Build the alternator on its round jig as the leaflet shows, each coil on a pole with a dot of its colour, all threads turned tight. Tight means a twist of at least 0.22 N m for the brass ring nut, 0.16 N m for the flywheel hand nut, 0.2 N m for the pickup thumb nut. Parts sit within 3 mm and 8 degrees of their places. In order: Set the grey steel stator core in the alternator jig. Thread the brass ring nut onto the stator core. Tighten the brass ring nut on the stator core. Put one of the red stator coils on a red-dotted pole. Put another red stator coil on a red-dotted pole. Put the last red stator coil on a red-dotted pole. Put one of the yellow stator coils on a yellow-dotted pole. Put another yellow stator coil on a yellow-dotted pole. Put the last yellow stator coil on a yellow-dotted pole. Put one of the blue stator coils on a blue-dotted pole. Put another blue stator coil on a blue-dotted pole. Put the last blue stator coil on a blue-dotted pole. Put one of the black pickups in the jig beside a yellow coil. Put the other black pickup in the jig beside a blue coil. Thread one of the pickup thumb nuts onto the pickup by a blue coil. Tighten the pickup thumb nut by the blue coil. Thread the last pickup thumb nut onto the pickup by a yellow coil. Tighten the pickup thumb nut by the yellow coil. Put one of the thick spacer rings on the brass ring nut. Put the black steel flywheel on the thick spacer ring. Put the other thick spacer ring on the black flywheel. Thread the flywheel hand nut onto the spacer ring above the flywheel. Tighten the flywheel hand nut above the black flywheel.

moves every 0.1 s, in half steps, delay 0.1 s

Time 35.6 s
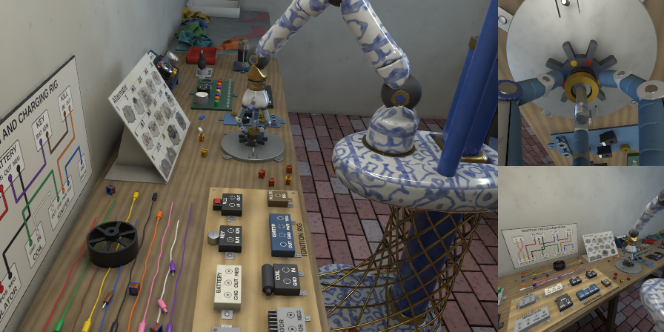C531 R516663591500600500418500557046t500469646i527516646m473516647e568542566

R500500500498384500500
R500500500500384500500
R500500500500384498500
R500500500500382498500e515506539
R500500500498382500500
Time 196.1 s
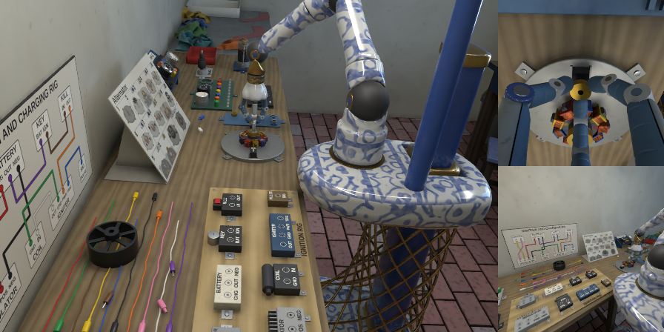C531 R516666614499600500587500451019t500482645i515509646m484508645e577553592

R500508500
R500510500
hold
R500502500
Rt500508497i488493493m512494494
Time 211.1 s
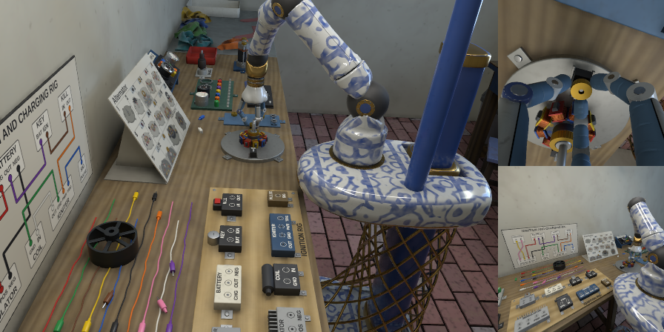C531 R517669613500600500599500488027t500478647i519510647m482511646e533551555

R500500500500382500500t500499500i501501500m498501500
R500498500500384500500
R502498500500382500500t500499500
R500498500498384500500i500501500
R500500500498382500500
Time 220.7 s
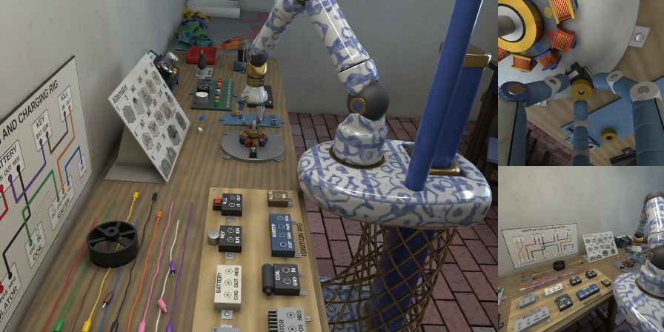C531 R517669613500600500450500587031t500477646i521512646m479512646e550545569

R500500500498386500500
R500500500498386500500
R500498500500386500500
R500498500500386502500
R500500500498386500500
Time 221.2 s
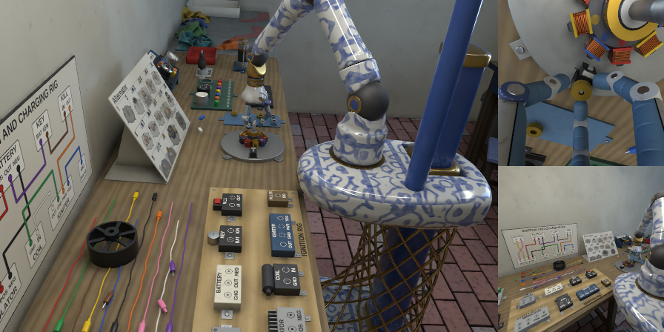C531 R517669613500600500400500498031t500477646i521512646m479512646e557546575

R500502500498384500500
R500500500500386500500
R500498500500386500500
R500500500498386500500
R500500500498386500500
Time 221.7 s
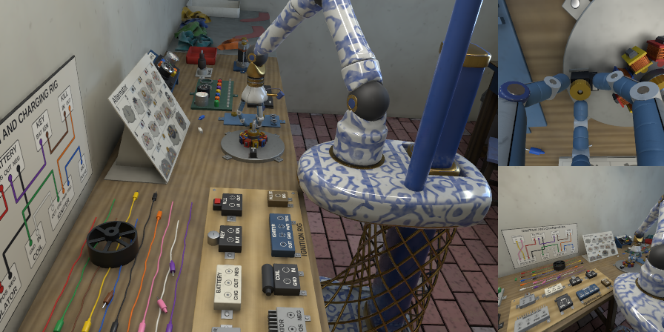C531 R516668613500600500453500412031t500477646i521512646m479512646e564547582

R500500500500386500500
R500500500500384500500
R500500500498386500500
R500500500498392500500
R500500500500432500500
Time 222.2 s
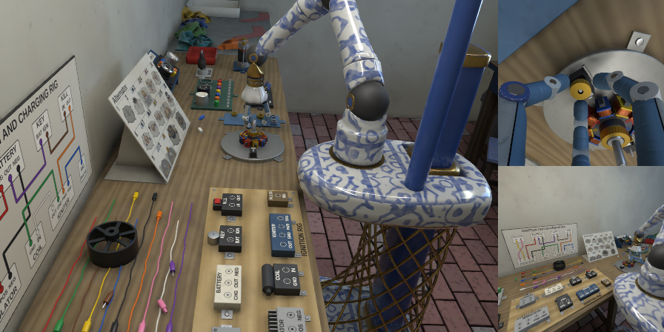C531 R516668613500600500555500416031t500477646i521512646m479512646e571551588

hold
hold
hold
R502500500498502502500t500504500i496498500m504498500
R502500500498504502500t500509500i491495500m508495500
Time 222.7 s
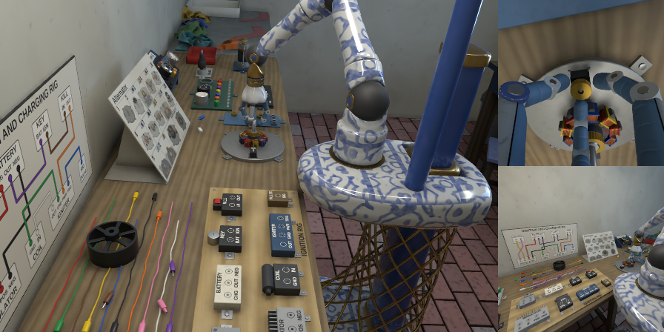C531 R516668614500600500577500436031t500477646i521512646m479512646e573552590

R500500500500508502500t500502500i496498499m504498499
R500500500500510502500t500506497i491495495m509495495e504502502
R500500500500514500500t500510494i487493491m514492491
R500498500500518500500t500508496i491495495m509494495
R500498500500528500500t500507497m508494496
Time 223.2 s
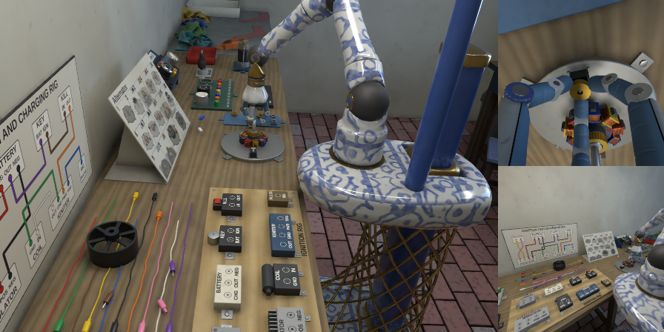C531 R517669614499600500572501430020t500481646i515508645m485509645e574552590

R500498500500540500500
R500498500500558500500
R500498500500578500500
R500498500500594500500i491496496m508492495
R500498500498602500500t500509496i489495495m510491494
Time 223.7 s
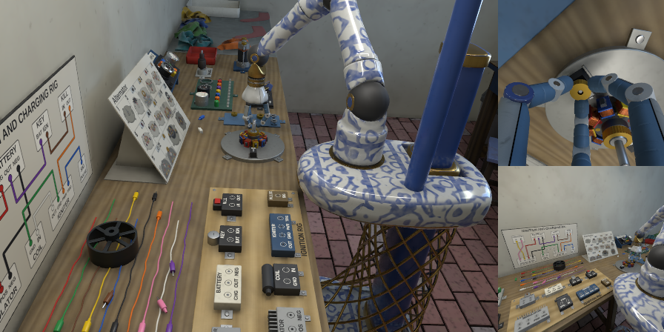C531 R516669614498600500533500406020t500481645i516508645m485510645e571550587

R500498500498606498500t500510495i488494494m512490493
R500498500500606498500t500511495i487493493m513491492
R502498500500608498500i488492493
R502498500500606500500
R502498500500606500500
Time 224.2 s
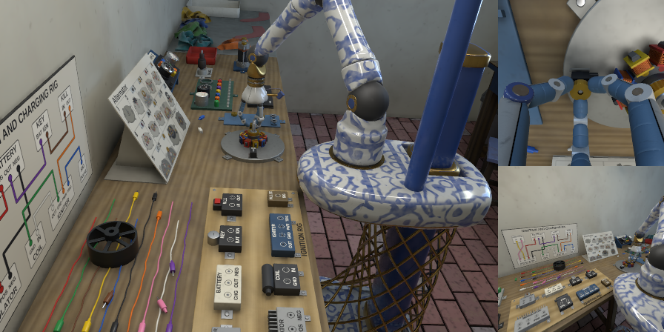C531 R516669613499600499441499419019t500482645i515509645m484508645e564547581

R502498500500608500500
R502498500498608498500
R502498500498606498500
R502498498500606498500
R502498498500606500500
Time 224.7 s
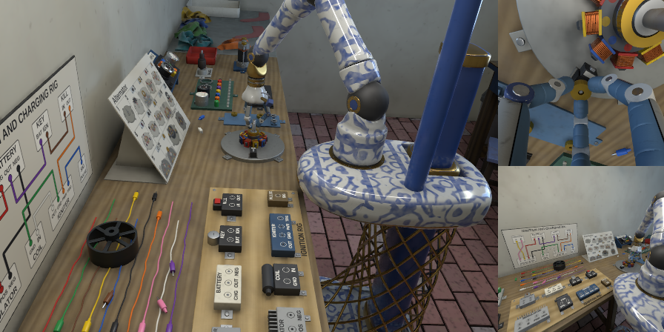C531 R516669614499600499400499506019t500482645i515509645m485509645e557546575

R502498498500608500500
R502498498498608500500
R502498498498608498500
R502498498498606498500
R502500498500606500500
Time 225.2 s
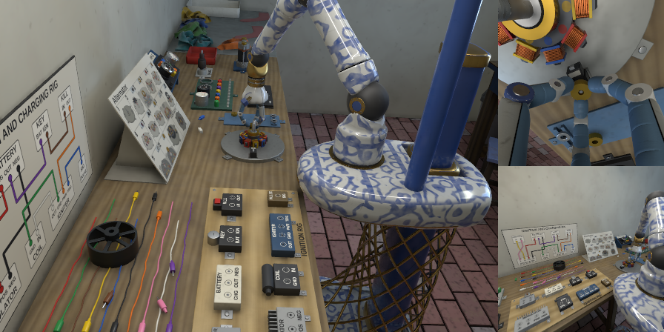C531 R516669614499600500451500587019t500482645i515509645m485509645e550546569

R502500498500606500500
R502498498498606498500e479504481
R500500498498606498500
R500500498498608500500
R500498498500606500500
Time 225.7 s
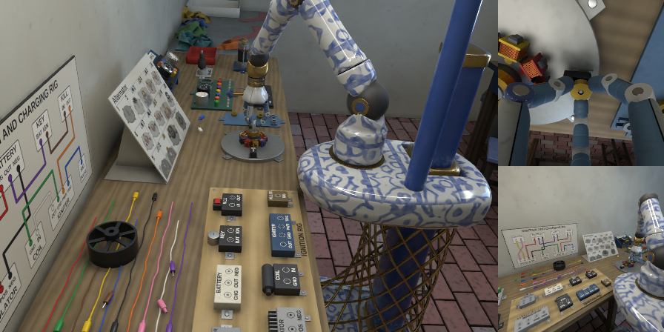C531 R517669614499600499546501589019t500482645i515509645m485509645e543547564

R500500498498606498500m512489492
R500500498498600498500
R500500498500564500500t500508497i487498495m507489495
R500500498500524500500t500509496i485497494m509489494
Rt500510495i484496493m510488493
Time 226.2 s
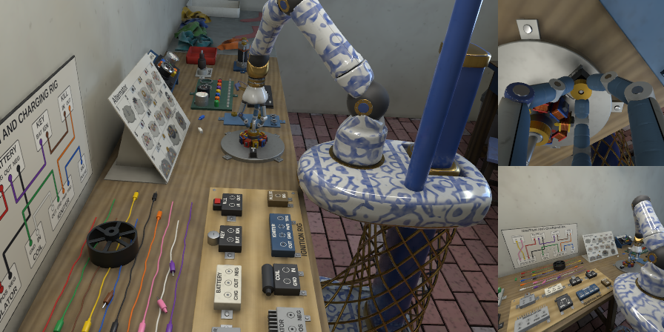C531 R517669613498600499597502523019t500482645i517507645m486509645e537549558

hold
R500500498500500500500t500513493i482493490m514487490
R500500498502514498500t500520488i473488482m523482482
R500498498502528496500t500521488i471487481m525482481
R500498498502536498500
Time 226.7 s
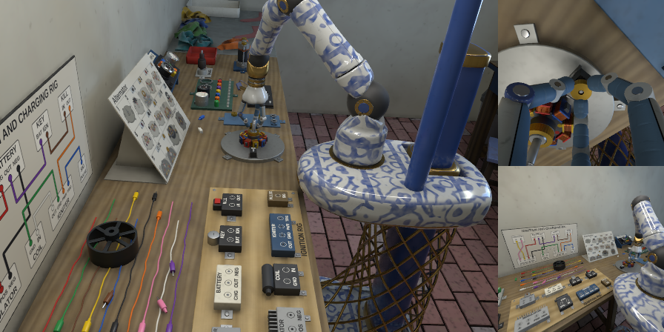C531 R517669613499600500599501517018t500483645i516507645m485508644e536549558

R500498498500536500500
R500498498500536500500
R500498498500538500500t500521488i471488481
R500498498500538500500
R500498498500536500500
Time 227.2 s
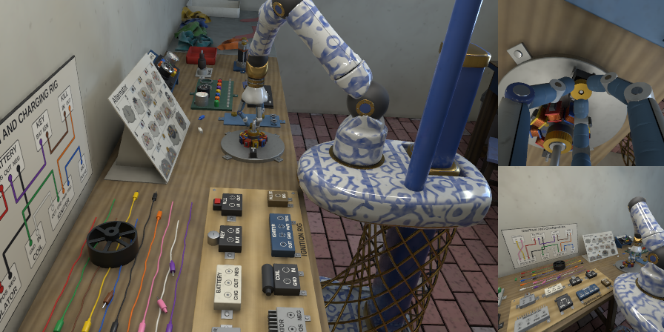C531 R517669613500600501599500483018t500483645i516507645m486509644e534551555

R500498500500536500500
R500498500500538500500i470489481m523481482
R500498500500538500500
R500498500500538500500
R500498500500538500500i470490480m522480481
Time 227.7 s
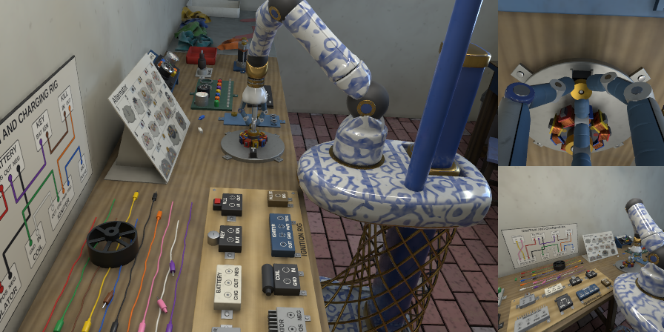C531 R517669613500600501587501450018t500483645i516506645m487509644e531552553

R500498500500538500500
R500498500500538500500i469492480
R500498500500536500500
R500498500500528500500m521478481
R500498500500520500500
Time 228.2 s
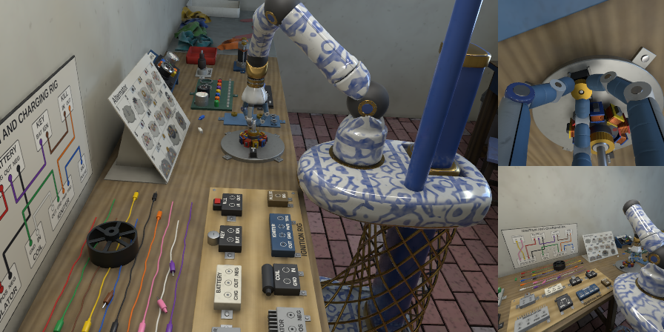C531 R516669613500600501565501424018t500483645i517506645m487510644e529554551

R500498500500514500500
R500498500500514500500i468494480m521477481
R500498500500514500500
R502498500500514500500
R500498500500514500500t501521488i467495480m520476481
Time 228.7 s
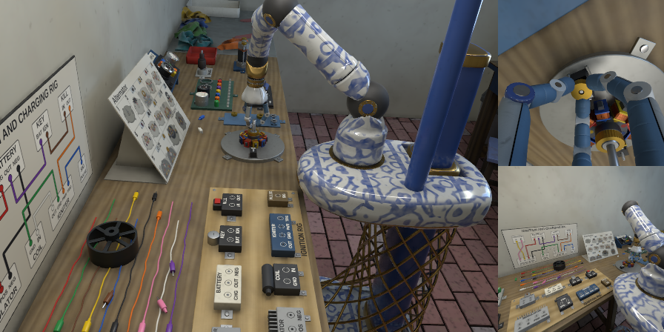C531 R516669613500600501554501416018t500483645i517506645m487510644e527555550

R500500500500496500500
hold
hold
hold
Rt501521488i467495480m520475481
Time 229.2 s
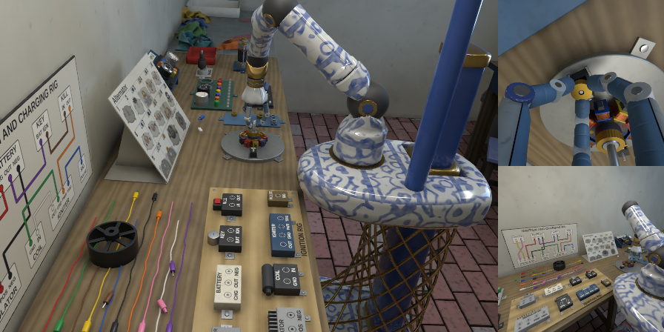C531 R517670613500600501554501416018t500483645i516507645m487510644e527555550

R500498500500498500500t500512494i480496490m513486491
R500496500500490500500t500501499i498499499m501499499
R500484502500484500500t500499500i501500500m500501500
R501462508500476500500t500499500i501500500m499500500
R497452518500456500500t500498500i501501500m499500500
R492464531500422500500t500493501i505504501m494503501
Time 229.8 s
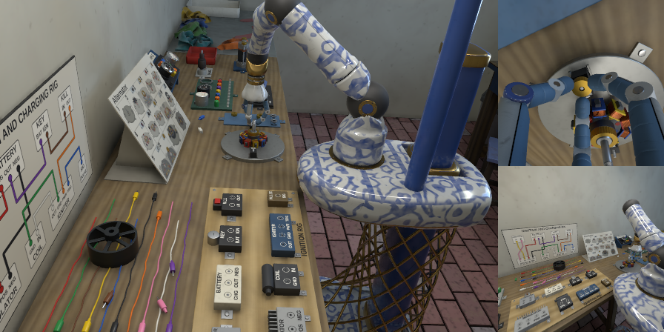C531 R516666614500600501564501423020t500482645i517507645m485511645e529553550

R487482539500398498500t500489501i509507501m490505501
R485490539500388500500t500491501m490504501
R484494533500386500500t500494501i505504501
R482494531500384500500i503503501
R482496529500388500500
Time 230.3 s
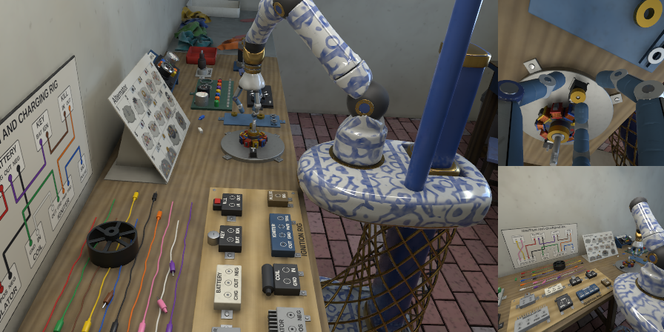C531 R513660623500600501600500503042t500471646i525514646m475515646e535551558

R482498529500388500500t500499500i501501500
R484498529500386500500m499500500
R484498529500386500500
R484498527500388500500
R482498525498386500500
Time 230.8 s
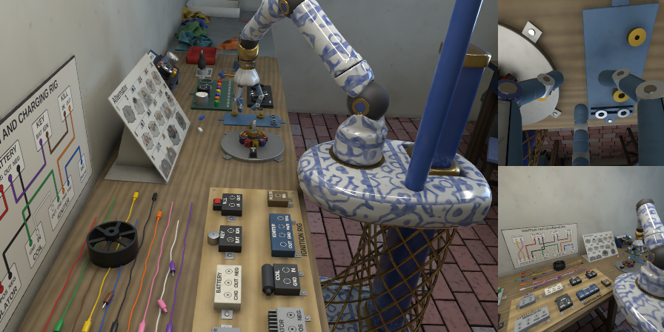C531 R509659631501600501547499588045t500469646i527515647m474515646e540553568

R482498525498388500500
R484498527500386500500
R484500527500386500500
R482500529498386500500
R482500529498386500500
